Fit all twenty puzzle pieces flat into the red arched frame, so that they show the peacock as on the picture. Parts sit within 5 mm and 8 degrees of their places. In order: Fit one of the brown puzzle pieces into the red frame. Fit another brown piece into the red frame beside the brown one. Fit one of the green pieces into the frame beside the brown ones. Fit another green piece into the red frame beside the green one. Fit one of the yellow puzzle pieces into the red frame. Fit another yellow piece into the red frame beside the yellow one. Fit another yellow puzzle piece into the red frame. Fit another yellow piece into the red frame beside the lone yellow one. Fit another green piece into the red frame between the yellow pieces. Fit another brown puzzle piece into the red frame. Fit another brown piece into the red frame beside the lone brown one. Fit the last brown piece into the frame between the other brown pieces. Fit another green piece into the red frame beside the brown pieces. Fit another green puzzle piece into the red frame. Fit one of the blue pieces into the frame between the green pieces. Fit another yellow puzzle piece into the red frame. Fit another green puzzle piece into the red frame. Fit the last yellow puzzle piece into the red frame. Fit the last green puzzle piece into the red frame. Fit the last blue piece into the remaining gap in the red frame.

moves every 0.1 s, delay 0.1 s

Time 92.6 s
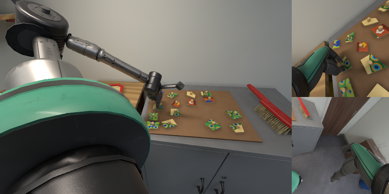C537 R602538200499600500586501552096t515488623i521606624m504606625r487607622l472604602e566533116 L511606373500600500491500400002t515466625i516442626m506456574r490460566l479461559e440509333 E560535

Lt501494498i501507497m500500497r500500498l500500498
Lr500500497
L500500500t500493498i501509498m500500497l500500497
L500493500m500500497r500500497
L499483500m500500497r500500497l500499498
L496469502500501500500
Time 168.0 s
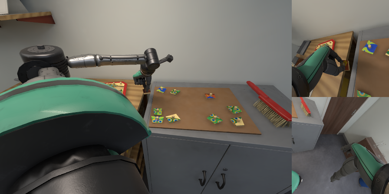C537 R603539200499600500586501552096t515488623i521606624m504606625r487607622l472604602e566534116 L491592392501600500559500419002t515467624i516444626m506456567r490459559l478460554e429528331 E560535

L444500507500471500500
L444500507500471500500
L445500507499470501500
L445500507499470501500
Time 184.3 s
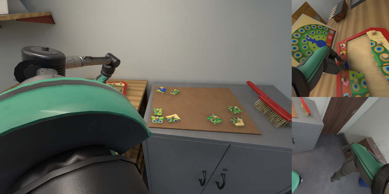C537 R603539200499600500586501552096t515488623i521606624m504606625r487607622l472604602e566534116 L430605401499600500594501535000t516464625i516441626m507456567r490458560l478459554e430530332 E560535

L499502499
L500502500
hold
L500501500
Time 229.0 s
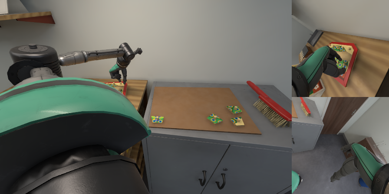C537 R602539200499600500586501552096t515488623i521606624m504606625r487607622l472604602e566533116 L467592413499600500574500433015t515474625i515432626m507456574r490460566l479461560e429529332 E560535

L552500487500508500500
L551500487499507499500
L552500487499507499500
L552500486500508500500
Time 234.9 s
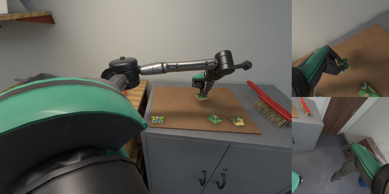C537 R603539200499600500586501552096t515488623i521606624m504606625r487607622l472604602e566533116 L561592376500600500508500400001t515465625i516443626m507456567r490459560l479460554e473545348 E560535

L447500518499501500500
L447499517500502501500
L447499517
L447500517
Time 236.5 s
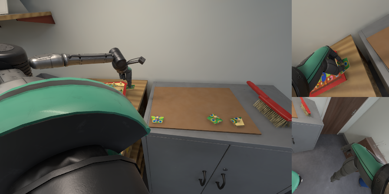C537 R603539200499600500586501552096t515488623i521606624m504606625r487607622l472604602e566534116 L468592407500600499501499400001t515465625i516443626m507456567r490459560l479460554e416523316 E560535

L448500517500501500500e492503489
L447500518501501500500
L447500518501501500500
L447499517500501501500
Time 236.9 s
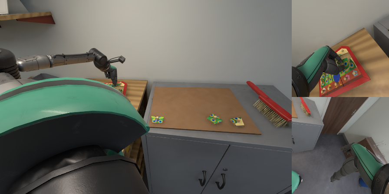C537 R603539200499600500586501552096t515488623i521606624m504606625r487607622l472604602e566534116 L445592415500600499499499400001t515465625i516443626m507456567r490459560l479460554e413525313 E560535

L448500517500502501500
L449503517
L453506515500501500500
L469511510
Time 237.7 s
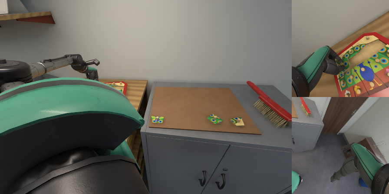C537 R603539200499600500586501552096t515488623i521606624m504606625r487607622l472604602e566534115 L417598424500600499497499400001t515465625i516443626m507456567r490459560l479460554e415533317 E560535

L500503500
hold
hold
hold
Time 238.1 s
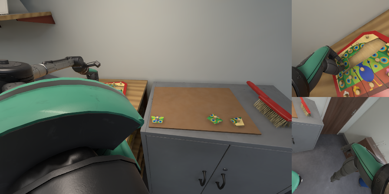C537 R603539200499600500586501552096t515488623i521606624m504606625r487607622l472604602e566534115 L417600424500600499497499400001t515465625i516443626m507456567r490459560l479460554e415533317 E560535

L501504500502501500500
L501508500
L501508500502501499500
L500507500
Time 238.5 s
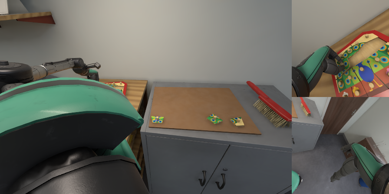C537 R603539200499600500586501552096t515488623i521606624m504606625r487607622l472604602e566534116 L417602424500600501496501400001t515465625i516443626m507456567r490459560l479460554e415534317 E560535

L500506500
L500506500
L499505500
L499503501500499500500
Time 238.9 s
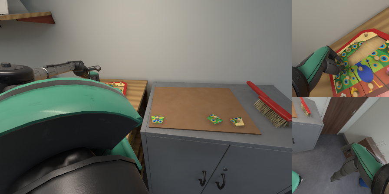C537 R603539200499600500586501552096t515488623i521606624m504606625r487607622l472604602e566534116 L417605424501600502495502400001t515465625i516443626m507456567r490459560l479460554e415536317 E560535

L499502501
L499502500
hold
L499503500
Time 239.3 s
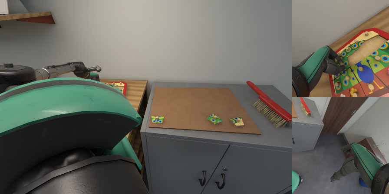C537 R603539200499600500586501552096t515488623i521606624m504606625r487607622l472604602e566534116 L417605425501600502496502400001t515465625i516443626m507456567r490459560l479460554e415536318 E560535

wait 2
L500501500t501496499i501504499
L500500500t500501500i500501500
Li500499500
L499499499t500502500i500498500
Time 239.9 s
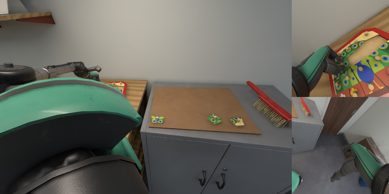C537 R603539200499600500586501552096t515488623i521606624m504606625r487607622l472604602e566534116 L417605424501600502496502400002t515466625i516442626m507456567r490459560l479460554e415536318 E560535

L499496499t500502500i500497500
L500490500t500503500i499497500
L503477499t500507500i499492500m500500502r500500502l500500502
L509466496499501501500i499492499m500501505r500501503
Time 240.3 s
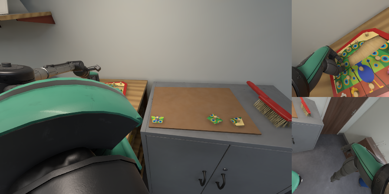C537 R603539200499600500586501552096t515488623i521606624m504606625r487607622l472604602e566534115 L417602424501600502496502400007t515469625i515439626m507456567r490459560l479460554e415534316 E560535

L525472489499503501500r500502503
L540484483499504500500m500500505r500501503l500500502
L547494480499504500500m500500502e495488489
L549498479498504500500m499500502l500500502e497490492
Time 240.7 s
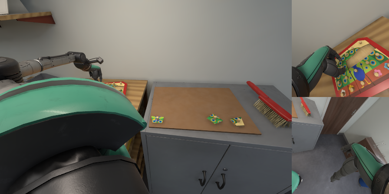C537 R603539200499600500586501552096t515488623i521606624m504606625r487607622l472604602e566534116 L429592419500600501492501400015t515474625i515432625m507457573r491461564l479460557e412527311 E560535

L549500478499505500500i500501500r500500502e498491494
L548500478500505500500
L549500478499505500500r499499501l500501501
L549500478499505500500
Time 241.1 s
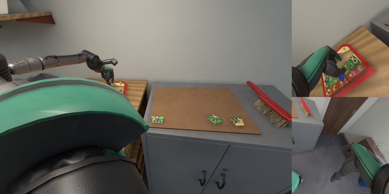C537 R603539200499600500586501552096t515488623i521606624m504606625r487607622l472604602e566534116 L450592409499600500485500401015t515474625i515432625m506457574r491461566l479460558e412523310 E560535

L549500478500505499500
L549500478500504499500
L548500478499504500500e505503509
L548501478499505500500e506506512
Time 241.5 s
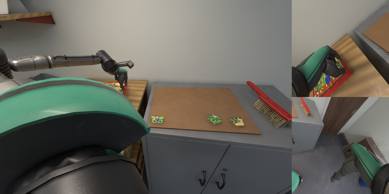C537 R603539200499600500586501552096t515488623i521606624m504606625r487607622l472604602e566534116 L472592399499600500479500402015t515474625i515432625m506457574r490460566l478461559e414522312 E560535

L549500479500505500500e507507514
L549500479500505500500
L549500478500505500500
L548500478499504499500
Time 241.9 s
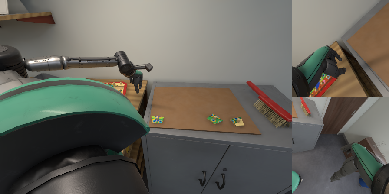C537 R603539200499600500586501552096t515488623i521606624m504606625r487607622l472604602e566534116 L493592390499600500472500404015t515474625i515432625m506457574r490460566l478461559e418525319 E560535

L548500478499504500500
L548500478500505500500
L549500478500505500500
L548500478500505500500
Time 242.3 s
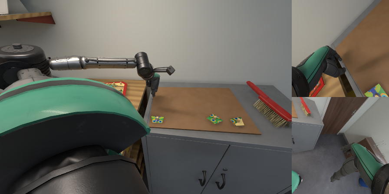C537 R603539200499600500586501552096t515488623i521606624m504606625r487607622l472604602e566534116 L514592380499600500465499406015t515474625i515432625m506457574r490460566l478461559e427529330 E560535

L548500478500505500500
L549500478500504500500
L549500479500504500500
L548500479500505499500
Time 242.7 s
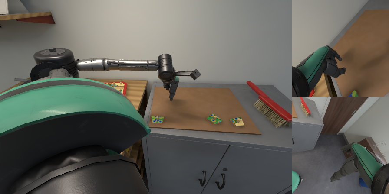C537 R603539200499600500586501552096t515488623i521606624m504606625r487607622l472604602e566534116 L536592370499600500459499409015t515474625i515432625m506457574r490460566l478461559e442536341 E560535

L548500478500505499500
L548500478500504500500
L549500478500505500500e547514511
L549500478500505500500
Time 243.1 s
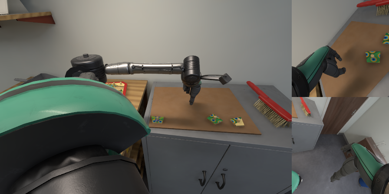C537 R603539200499600500586501552096t515488623i521606624m504606625r487607622l472604602e566534116 L557593361499600499453499412015t515474625i515432625m506457574r490460566l478461559e462544347 E560535

L548499478501504500500
L548499477500504499500
L548500478500505499500
L547501478500505499500
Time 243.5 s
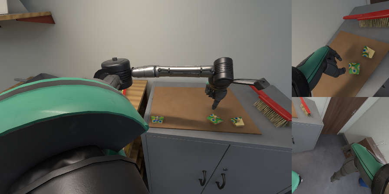C537 R602539200499600500586501552096t515488623i521606624m504606625r487607622l472604602e566533116 L578592351499600499447499415015t515474625i515432625m506457574r490460566l478461559e483548347 E560535

L545504479500504499500e544504491
L540509482501504500500
L524514490
L508516497500501499500
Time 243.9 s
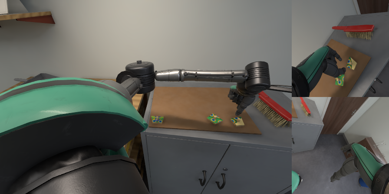C537 R602539200499600500586501552096t515488623i521606624m504606625r487607622l472604602e566533116 L596595343498600500442499419015t515474625i515432625m506457574r490460566l478461559e499550343 E560535

L500513500
L498509501
L499505500
L500503500
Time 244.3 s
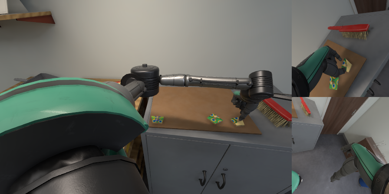C537 R602538200499600500586501552096t515488623i521606624m504606625r487607622l472604602e567533116 L597600343499600500442499419015t515474625i515432625m506457574r490460566l478461559e499552343 E560535

hold
hold
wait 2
L500500500
L500504500t500494500i500505500
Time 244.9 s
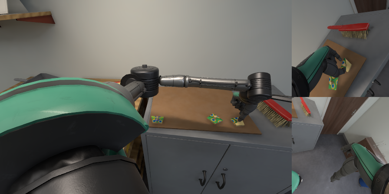C537 R602538200499600500586501552096t515488623i521606624m504606625r487607622l472604602e566533116 L597601343499600500442499419015t515474625i515432625m506457574r490460566l478461559e498552343 E560535

L499510501
L499513501t500494500i500505500
L499512501t500494500i500505500
L500508500t500494500i501505500
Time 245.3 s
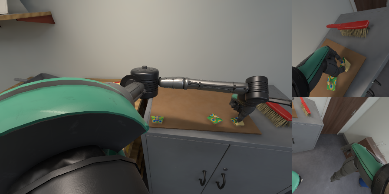C537 R602538200499600500586501552096t515488623i521606624m504606625r487607622l472604602e566533116 L597605343499600500442499419007t515468625i515437626m506457574r490460566l478461559e498554343 E560535

Lt500494500i501506500
Li501506500
Lt500496499i500503499
Lt501493497i501506497m500500498r500500498l501500499
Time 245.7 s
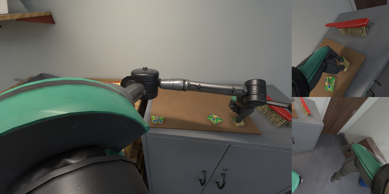C537 R602538200499600500586501552096t515488623i521606624m504606625r487607622l472604602e566534116 L597606343499600500442499419001t515464625i516441626m506457574r490460566l478461559e498555343 E560535

Lm501500497r500500497l501500497
Lt501491497i501508498
Lt501492498m500500497r500500497l500500498
Lm500500497r500500497l500500498
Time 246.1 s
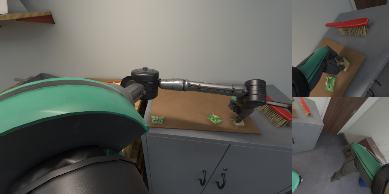C537 R602538200499600500586501552096t515488623i521606624m504606625r487607622l472604602e566533116 L597606343499600500442499419000t515463624i516441626m507457571r490460563l479461557e498555343 E560535

L500497500
L500489500m500500497r500499498l500499498
L498476502500499500500
L494465504500498500500e496485504
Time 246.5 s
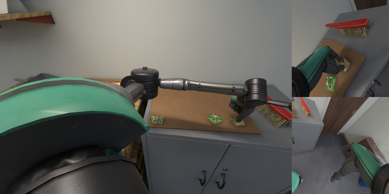C537 R602538200499600500586501552096t515488623i521606624m504606625r487607622l472604602e566533116 L597603343499600500442499419000t515464625i516442626m507456567r490460560l478460554e498553343 E560535

L483467509500495500500e487485507
L468480518501490500500e475490509
L457493524500487500500e466494509
L454497527500485500500
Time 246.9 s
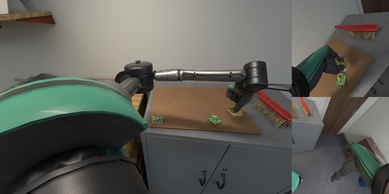C537 R602539200499600500586501552096t515488623i521606624m504606625r487607622l472604602e566533116 L587592349500600501451500413000t515464625i516442626m506456567r490459560l478459554e488548347 E560535

L453499527500485500500
L453500526500485500500
L453500526500485500500
L453500526500485501500
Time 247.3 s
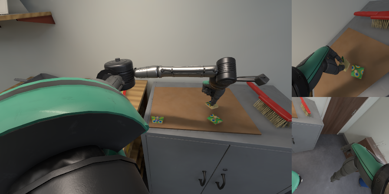C537 R603539200499600500586501552096t515488623i521606624m504606625r487607622l472604602e566534115 L567592360501600500472501404000t515464625i516442626m506456567r490459560l478459554e471546348 E560535

L453499527500485501500
L454500527500485501500
L454500527500485500500
L454500526500485500500
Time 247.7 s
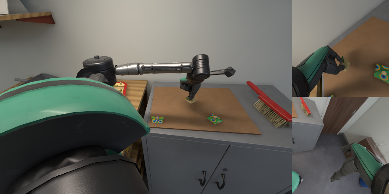C537 R603539200499600500586501552096t515488623i521606624m504606625r487607622l472604602e566534115 L546592372500600500494500400000t515464625i516442626m506456567r490459560l478459554e456542346 E560535

L454499526500486501500
L454499526499486501500
L454499527500485500500
L453500527500485500500
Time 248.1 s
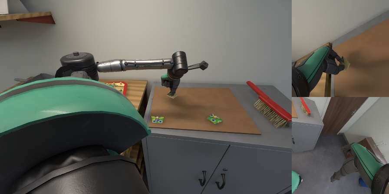C537 R603539200499600500586501552096t515488623i521606624m504606625r487607622l472604602e566534116 L526592383500600500516500401000t515464625i516442626m506456567r490459560l478459554e444537341 E560535

L453500526500485501500
L454499526500485500500e481494490
L454499526500485500500
L454499526500485501500
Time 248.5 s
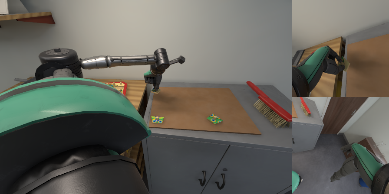C537 R603539200499600500586501552096t515488623i521606624m504606625r487607622l472604602e566534116 L505592395501600500538500407000t515464625i516442626m506456567r490459560l478459554e435533337 E560535

L454500526500486501500
L454500527501486500500
L454499526501485500500
L454499526500485500500
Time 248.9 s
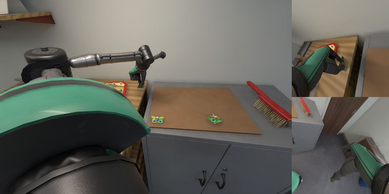C537 R603539200499600500586501552096t515488623i521606624m504606625r487607622l472604602e566534116 L485592407500600500557500418000t515464625i516442626m506456567r490459560l478459554e431531333 E560535

L453499526500485500500
L454500526500485501500
L455501526500486501500
L456504525501486500500
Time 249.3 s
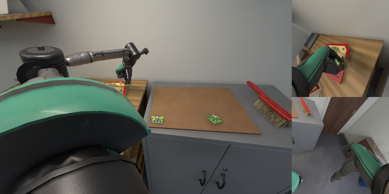C537 R603539200499600500586501552096t515488623i521606624m504606625r487607622l472604602e566534116 L465592418500600499574499433000t515464625i516442626m506456567r490459560l478459554e432531334 E560535

L466509519501489500500
L484513510
L496514503501498501500
L500510500
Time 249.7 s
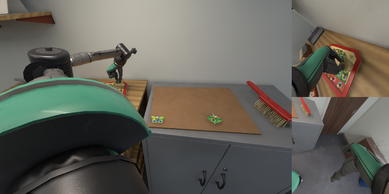C537 R603539200499600500586501552096t515488623i521606624m504606625r487607622l472604602e566534115 L453597425500600500582499443000t515464625i516442626m506456567r490459560l478459554e434532335 E560535

L500506500
L500504500
hold
L501501500
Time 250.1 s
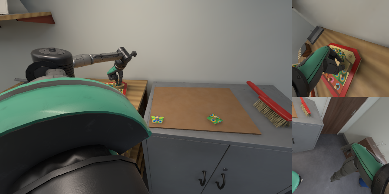C537 R603539200499600500586501552096t515488623i521606624m504606625r487607622l472604602e566534116 L453599425500600500583500444000t515464625i516442626m506456567r490459560l478459554e434532336 E560535

hold
hold
hold
L500502499
L500505499
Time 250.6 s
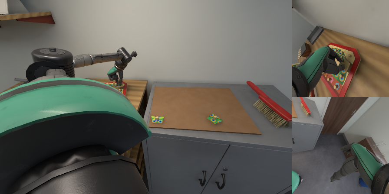C537 R603539200499600500586501552096t515488623i521606624m504606625r487607622l472604602e566534116 L453600425500600500583500444000t515464625i516442626m506456567r490459560l478459554e434532336 E560535

L500506500
L501506501
L501505500
L500505500
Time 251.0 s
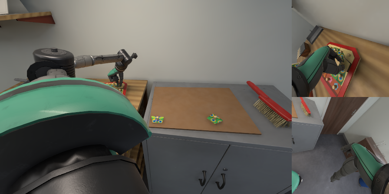C537 R603539200499600500586501552096t515488623i521606624m504606625r487607622l472604602e566534115 L453602425500600500583500444000t515464625i516442626m506456567r490459560l478459554e435533336 E560535

L500506500
L500506500
L500504501
L501503501501501500500
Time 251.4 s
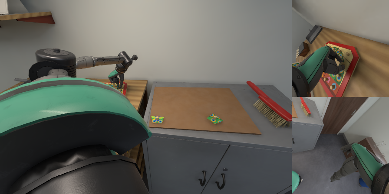C537 R603539200499600500586501552096t515488623i521606624m504606625r487607622l472604602e566534116 L453605425500600500583500444000t515464625i516442626m506456567r490459560l478459554e435533337 E560535

L501502501
L500501500
L500501500
L500502500
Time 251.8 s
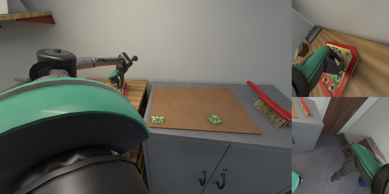C537 R603539200499600500586501552096t515488623i521606624m504606625r487607622l472604602e566534116 L453606425500600501582501443000t515464625i516442626m506456567r490459560l478459554e435534337 E560535

hold
hold
L501500500t500496499i501504499
Lt500501500i500501500
Li500499500
